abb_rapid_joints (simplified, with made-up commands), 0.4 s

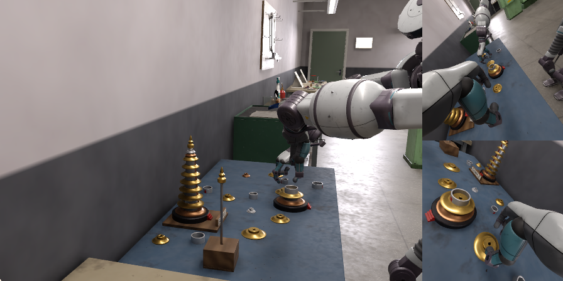R joints 97 63 -107 124 33 -40 54, 575 -178 60, 2 2 -100, 84 54 3, 37, tips 22 19 143, 23 98 144, 9 54 92. L joints 110 83 -96 122 117 -58 -56, 506 310 243, 0 -3 -100, -11 99 -3, 30, tips 24 -23 134, 24 -93 136, 9 -55 93. Torso joints 481. Base. Camera 452 1531 603, 26 -94 -21, -96 -27 1
T_ROB_R: MoveAbsJ [97.2,63.2,-107.3,124.2,32.9,-40.2,54.2], v10, fine, tool0;
T_ROB_R: g_MoveTo 37.0;
T_ROB_R: Set_thumb [22.1,18.6,142.8];
T_ROB_R: Set_index [22.7,97.7,144.0];
T_ROB_R: Set_middle [8.6,54.3,92.4];
T_ROB_L: MoveAbsJ [110.0,83.1,-95.8,121.7,116.9,-57.7,-56.0], v10, fine, tool0;
T_ROB_L: g_MoveTo 30.1;
T_ROB_L: Set_thumb [24.4,-23.3,134.5];
T_ROB_L: Set_index [24.2,-93.0,136.2];
T_ROB_L: Set_middle [8.8,-54.6,93.1];
Set_torso [481.3];
Set_base [0.0,0.0,0.0];

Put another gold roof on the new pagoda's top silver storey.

T_ROB_R: MoveAbsJ [95.6,63.3,-106.7,123.5,30.3,-40.6,56.9], v40, fine, tool0;
T_ROB_R: g_MoveTo 37.2;
T_ROB_R: Set_thumb [22.1,18.5,142.8];
T_ROB_R: Set_index [21.9,97.4,144.0];
T_ROB_R: Set_middle [8.6,54.3,92.5];
T_ROB_L: MoveAbsJ [110.1,83.1,-95.7,121.8,116.9,-57.9,-55.9], v10, fine, tool0;
T_ROB_L: g_MoveTo 30.5;
T_ROB_L: Set_thumb [23.7,-23.2,134.7];
T_ROB_L: Set_index [24.1,-93.6,136.1];
T_ROB_L: Set_middle [8.8,-54.7,93.2];
Set_torso [480.4];
Set_base [0.1,0.1,0.0];
